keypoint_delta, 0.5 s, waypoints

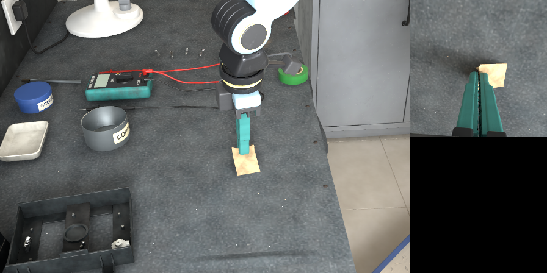R 15 585 779, -3 99 13, 17 14 -97, 1. Camera 618, -5 58 81, 100 9 0

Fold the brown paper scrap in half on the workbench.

R509499443487466578485477591
